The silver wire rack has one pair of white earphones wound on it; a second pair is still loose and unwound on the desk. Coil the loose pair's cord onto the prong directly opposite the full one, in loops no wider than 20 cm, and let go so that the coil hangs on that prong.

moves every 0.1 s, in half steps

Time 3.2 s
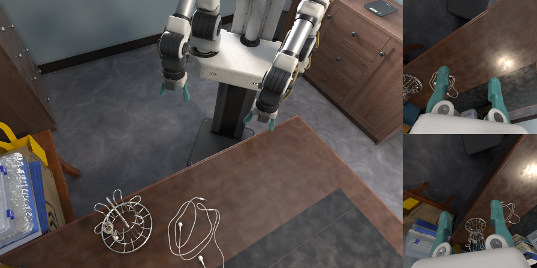C555 R488659398500600500596500473072e511570464 L560668376500600500596500473072e592572434

R501498502 L501498502
hold
R501502502 L501502502
R501512502e500512500 L501512502e500512500
R500524500e500528500 L500526500e500528500
R500538500e500542500 L500538500e500542500
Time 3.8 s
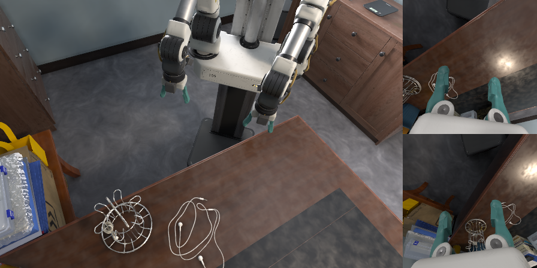C555 R488663398500600500596500473072e511573464 L560672376500600500596500473072e592575433

R501548502e499546498 L501548502e499546498
R501554502e499544496 L501554502e497546495
R501548502e499544498 L501548502e499544498
R501544502e500544500 L501542502e500544500
R501540502e500544500 L501540502e502544501
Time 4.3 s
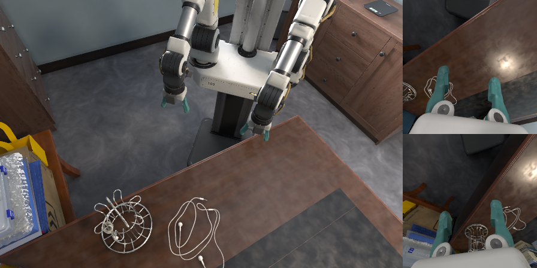C555 R488677398500600500596500473072e511585463 L560684376500600500596500473072e591587433

R501542502e501544498 L501544502e501544498
R499542502e500544500 L502542501e498544499
R502542501e500544500 L499542502e498544499
R501542502e500544500 L499540502e500544500
R501540502e500542500 L501540502e500542500
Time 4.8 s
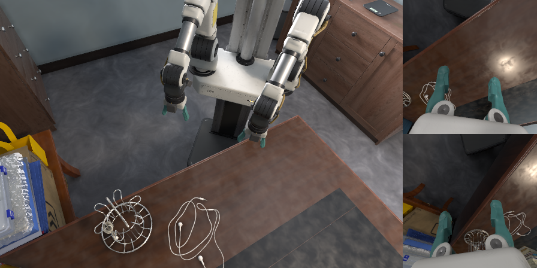C555 R488688398500600500596500473072e511596463 L560696376500600500596500473072e591598433

R501540502e500542500 L502540501e500542500
R500534500e501542502 L502534501e501542502
R502524501e502540507 L499524502e504538507
R501510502 L499510502
hold
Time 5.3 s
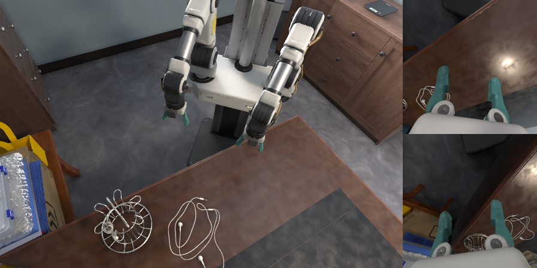C555 R488694398500600500596500473072e511606464 L560702376500600500596500473072e592607434

hold
hold
hold
L501500502
R502502492498500501497 L501498498498500501500
R503508476494498500500 L499494489491500503500
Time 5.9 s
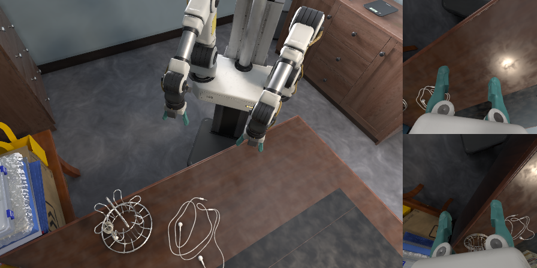C555 R488695398500600499596500473072e511605463 L560702376500600500596500473072e592607434

R505518449487496500490 L499486477481502507497
R507528421482494503500 L496480465472502508500
R511534401478492504484 L494474457465502510495
R512536393474490505500 L494474452463502512500
R512536393474490505493 L494472450461504513500
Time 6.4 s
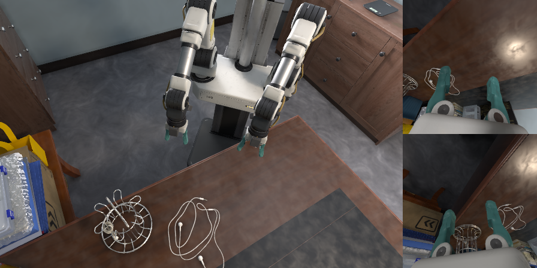C555 R490702377498599484598498479056e508609450 L559698366492597476596501471067e594606438

R512536393474492505500 L494470452461504513500
R512538391472492504493 L495470453461502513496
R512536391472490504500 L495470453463502512500
R513536389472490502494 L495470453463502512500
R513536389472490502500 L496468451461502511500
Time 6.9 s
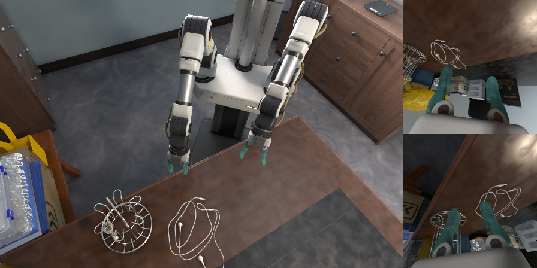C555 R492712348497593463599498487036e505620432 L557690353481582446595502469063e596605441

R511530409476492503500 L495474461467502511500
R506514452 L495486482
L499494498493502502500
hold
hold
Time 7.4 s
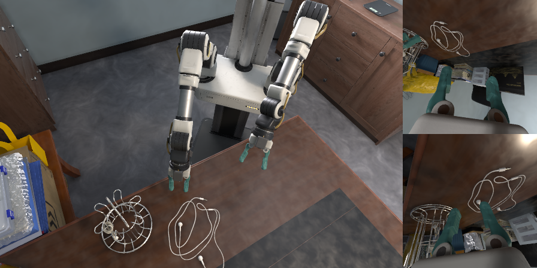C555 R493716336497589454600498491036e504626425 L556687348476572435594502467063e596605441

Le492502500
hold
R500498500498500499493 L498498501500500500496
R503504482494498500500 L500492492493498502500e485502500
R506514454489496503500 L500486479484500506500e472504502
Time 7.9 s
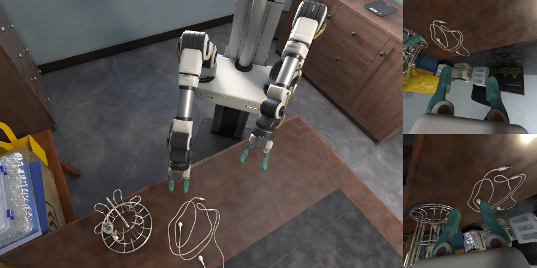C555 R494716335498588452600498491036e504627424 L556687347476571433595502467061e595605441

R507524435485496502500 L494480471477502508496e454506507
R508528419480494502488 L495476463470502510500e437510508
R509530407478492504491 L494468458463502512500e424516504
R509526415478492504500 L497466455461502511500e420522497
R509520436482494503500 L495468455461502511500
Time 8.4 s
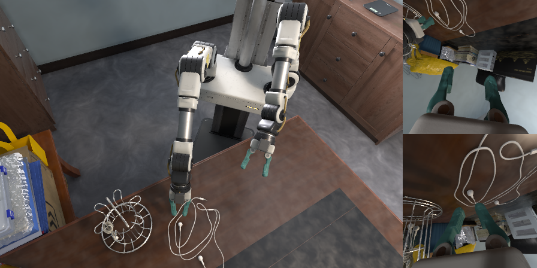C555 R495724314499580440600500497020e503643414 L555680337469548418594501465057e580608442

R505510464 L496474463467502511500
R502502486 L497480474475502507497
R501496498496500499500 L502488488486502504500
hold
R501498502 L502498501
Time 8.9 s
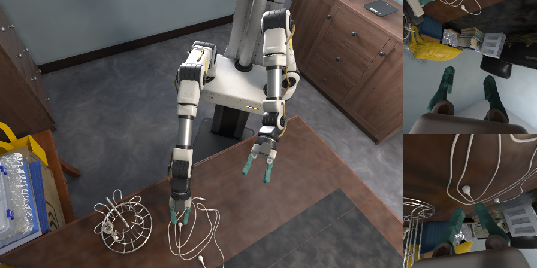C555 R496725309499577436600500498020e502648412 L554676331465531412593500463054e570613439

hold
hold
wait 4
R501496502 L501496504
hold
hold
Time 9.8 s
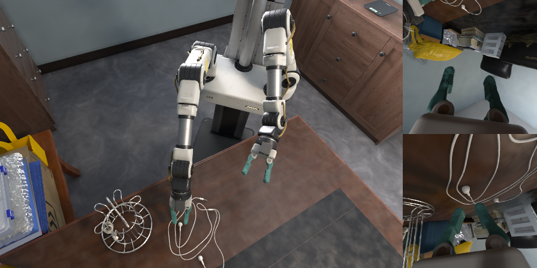C555 R496725309499576436600500498020e502648412 L554676331465531412593500463054e571612439

hold
R502504492
R503514484
R504528472
R502534465500498500500
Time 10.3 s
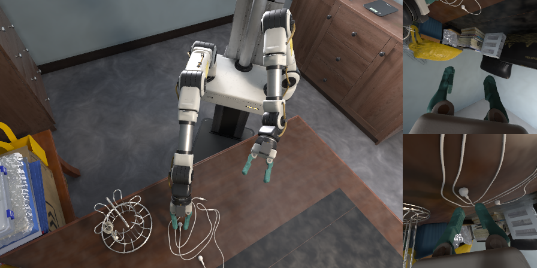C555 R496729305500577436600500499020e503654409 L554676331465531412593500463054e571612439

R502532467
R501526475
R502518486
R500512494
hold
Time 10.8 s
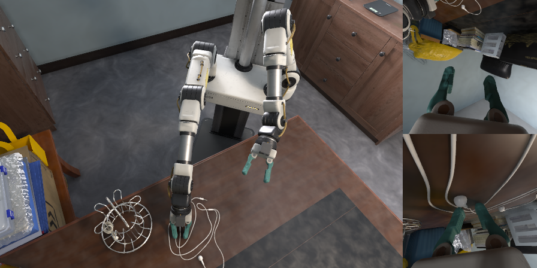C555 R496735299500577436600500499020e504669407 L554676331465531412593500463054e571612440

hold
hold
R501500502499500502480
hold
R499500502500500500500
hold
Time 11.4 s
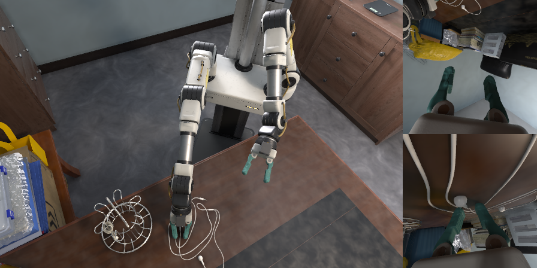C555 R497735299499576436600500499020e505669407 L554676331465531412593500463054e571612439

hold
R501500502
hold
hold
hold
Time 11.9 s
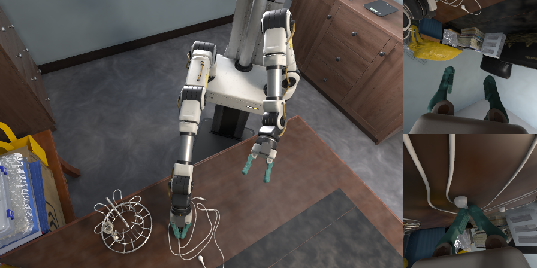C555 R496735299500577436600500499000e505669407 L554676331465531412593500463054e571612439

hold
R501492502
R501482502
R501464504
R500448506
R500434508
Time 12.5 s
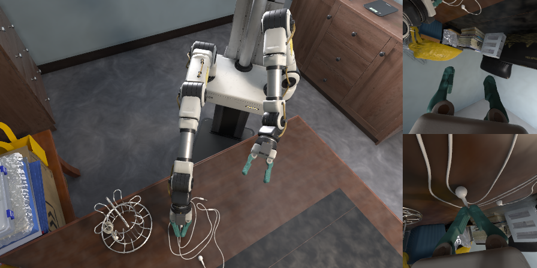C555 R497729300500576436600500499000e504664407 L554676331465531412593500463054e571612439

R501430511
R501440511
R502458509
R500476506
hold
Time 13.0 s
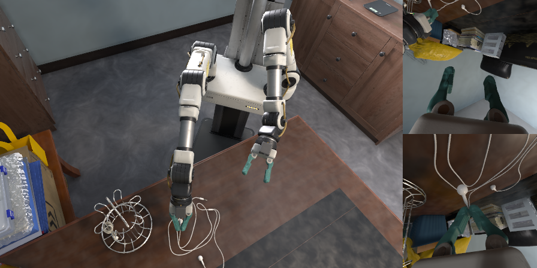C555 R497717301500577436600500499000e504653410 L554676331465531412593500463054e571612439

hold
hold
hold
R501496502 L501496504
R501488502e501496498 L501488504e494494500
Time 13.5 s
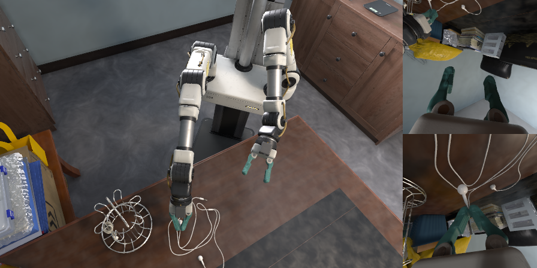C555 R496716301500577436600500499000e504653410 L554676331465531412593500463054e571612440

R501474502e501482498 L501474502e492480500
R501460502e501468498 L501460502e494466498
R499450502e501460498 L499450502e502456499
R501444502e500456500 L499444502e508452500
R501448502e500458500 L501448502e504454499
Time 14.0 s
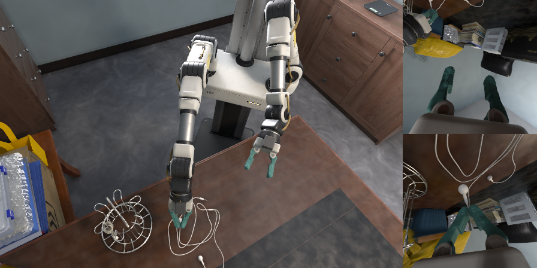C555 R497706301500576436600500499000e504643410 L554666331465531412593500463054e571603440

R501454502e501462498 L501454502e498458499
R499458502e501464498 L501456502e496460499
R499456502e501462498 L499456502e497460497
R501456502e499462498 L501456502e497458497
R501454502e498460499 L501454502e499458498
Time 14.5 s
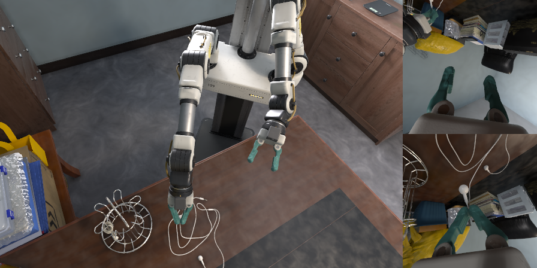C555 R497695301500577436600500499000e504632410 L554654331465531412593500463054e572592440

R501454504e500460500 L501454504e499458498
R499454504e501460498 L501456504e497458497
R501456502e501462498 L501456502e495460496
R501458502e501464498 L501458502e493460496
R501466502e499468496 L499466502e487464494
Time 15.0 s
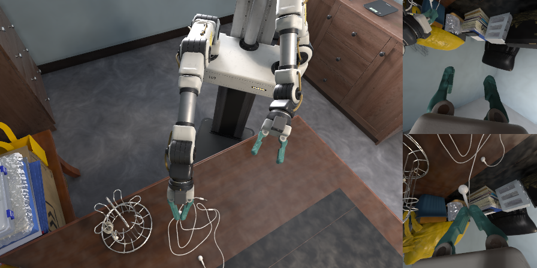C555 R497684301500577436600500499000e504621410 L554643331465531412593500463054e571581440

R501480502e499482498 L501480502e488478492
Le493492496
hold
hold
hold
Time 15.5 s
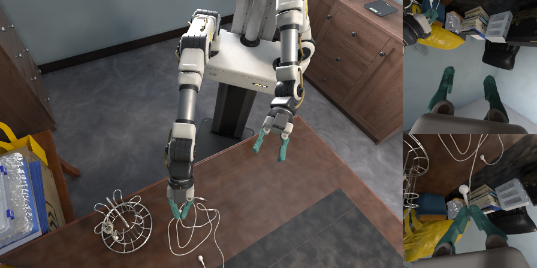C555 R497682301500577436600500499000e504618410 L554641331465531412593500463054e570578440

hold
hold
R502496520496500499500 L494496505498506501500
R504492543494500500500 L487494509497514503500
R507488573487500500500 L477490514498524508500
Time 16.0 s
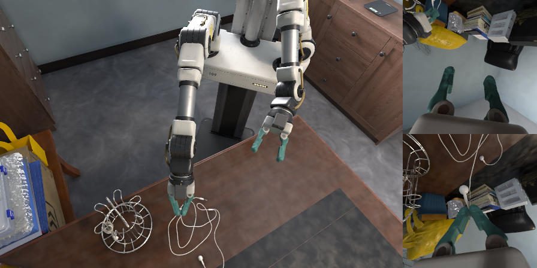C555 R497681305500575434600500499000e504612412 L553641331461530413591500459054e571577439

R509486595484502499500 L471486519497532510500
R511486608481502501500 L466484521495536509500
R511486610483500501500 L465484521495538509500
R511488608483500501500 L465484519497540511500
R511486608482500499500 L465486519497540511500
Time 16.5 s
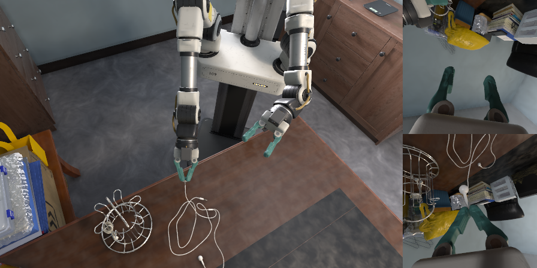C555 R499678331498563423600501498000e501590427 L544638336434523429574506433054e575577434

R505476600484496499500 L466486521497540510500
R496460591488490498500 L466486523495540509500
R484440574494484498500 L466486523495540511500
R473424561498478499500 L468486522497538511500
R468424549500476500500 L473488519497534510500
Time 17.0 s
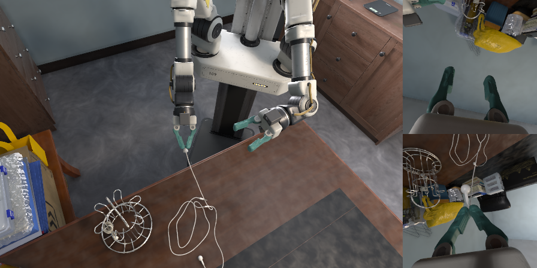C555 R498666352507556417600500508000e495578447 L535635341412514455546509412054e572580427

R471432541502478501500 L478488516498528508500
R473434536502480501500 L479488515496526507500
R468432536499480502500e497486564 L479490515496526507500
R468430538499480502500e546478543 L479490515496528507500
R470430543502478501500 L478488516498530508500
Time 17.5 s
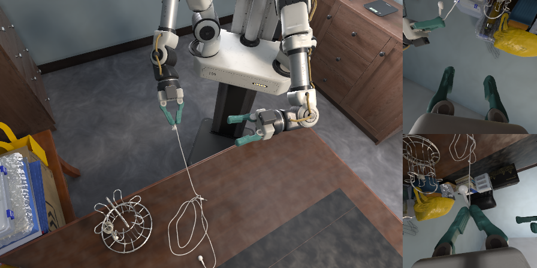C555 R490649363521557420597501526000e495573465 L529632344403507478522508403054e570585421

R469422547502476499500 L478488518497534510500
R467414553502472499500 L472486523497536510500
R471414554504470501500 L470486522495538511500e485532468
R486420552507470504500 L470486522495538511500e487534467
R520434550510470507500 L470486522497538510500e500528466
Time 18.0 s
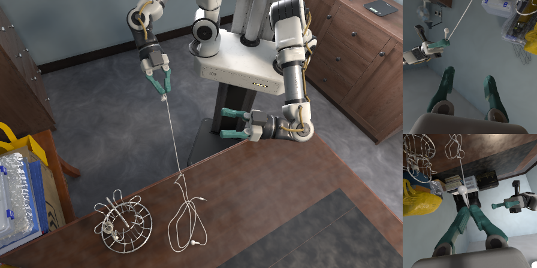C555 R483629376538560430588500548000e513570467 L521629349401499511489506401054e567592413

R553444547514470510500 L473486521497538510500e510524466
R574452545517468513500e570506502 L477486522495538511500e515524463
R575460542517470512500e549506517 L470488524495534509500e516520467
R559470532514476508500e527504521 L453490530498524508500e512512481
R537480524508484507500e512502516 L433492536499514504500e501504496
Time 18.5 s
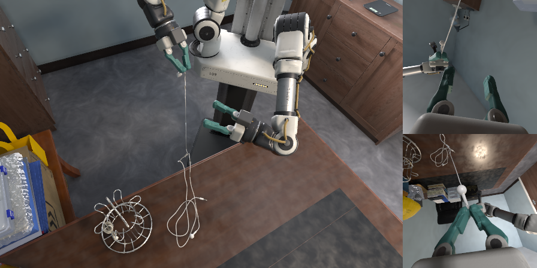C555 R499619386546573449574500567000e530572468 L512627355409492540459501409054e570597405

R515488511 L414494543499506502500
L404498548
L404500548
R501498502 L416498544
L436498533
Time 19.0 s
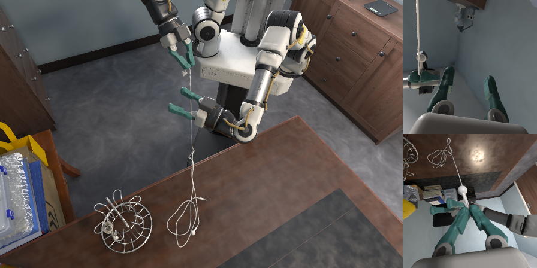C555 R500618387547574452572500570000e530572470 L489626366410491543456500410054e564597410

L460500521
L482500511
hold
L501498502
hold
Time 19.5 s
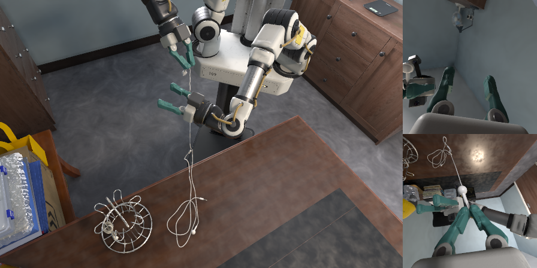C555 R500617387547574452572500570000e530572470 L484626369410491543457500410054e563597411

hold
hold
R493496488
R483494472e445490496
R471494451
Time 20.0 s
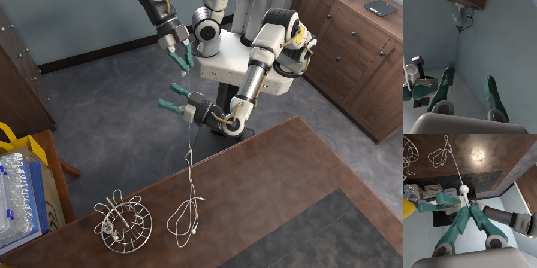C555 R499617384547574452571500570000e525571469 L484626369410491543457500410054e562597411

R460494438500500500500
R456496426
R457498420
R462500419
R464504420
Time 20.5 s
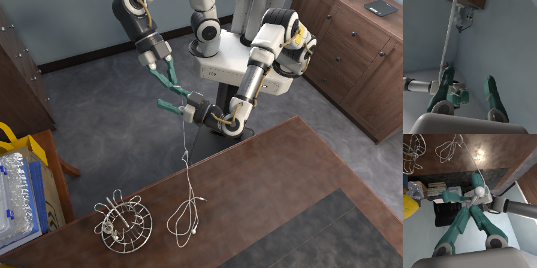C555 R488617365548574453571499571000e496573462 L483626369410491543457500410054e563597411

R465516423e437540431
R466528425e462542424
R472542435e478538429
R478552447e486534442
R487548467e494524458
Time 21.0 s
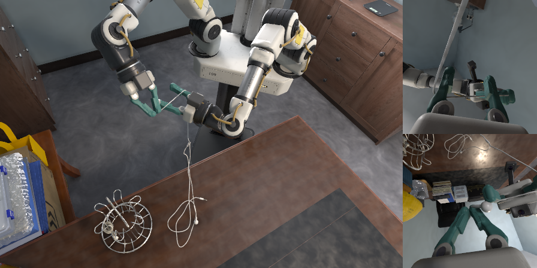C555 R479625348548574453571499571000e486583445 L484626369410491543457500410054e563597411

R495538482499502502525e500516473
R500520494e500508485
Re500504492
R501498502
hold
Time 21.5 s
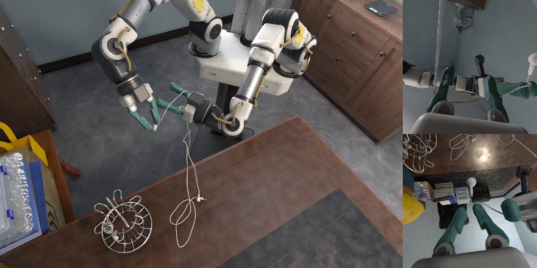C555 R478631345547574452571500570023e486585442 L484626369410491543457500410054e563597411

hold
hold
R498490506
R489482509500500500506
R472476517e504500495
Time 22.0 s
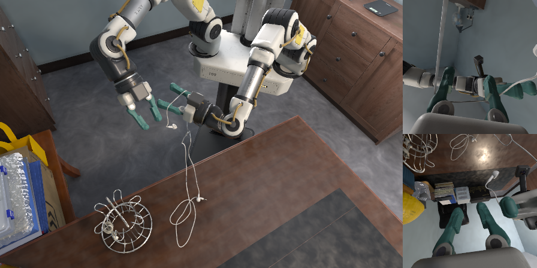C555 R477629346547574452571500570025e486585442 L484626369410491543457500410054e563597411

R458480523500500500522e499502496
R455508532
R459542540500500500534
R480568552
R500584563500500500510
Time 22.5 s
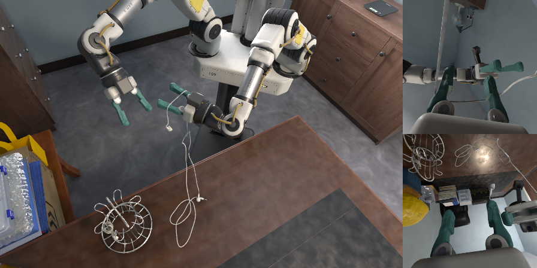C555 R467635354547574452572500570059e485584445 L483626369410491543457500410054e563597411

R515588569
R522586567497500497503
R532578566492500491500
R543572565486500485500
R551566568480498482500e481500530
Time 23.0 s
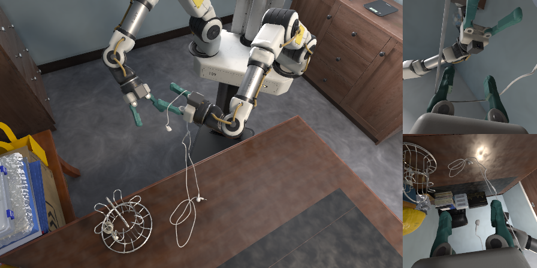C555 R473657371551568447572500570072e486580453 L484626369410491543457500410054e562597411

R553560566479498479500
R545546553482500482500
R533530535487500488500
R518514516493498494500
R508504507
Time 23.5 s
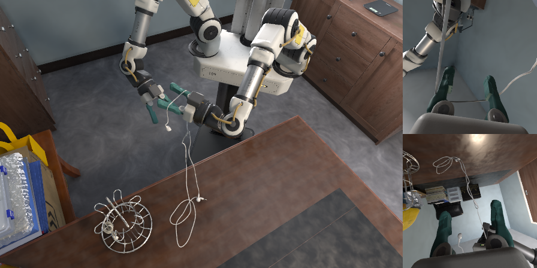C555 R482668382559553439572500570072e481581457 L484626369410491543457500410054e563597411

hold
hold
hold
R513506483500500500500
R527516464
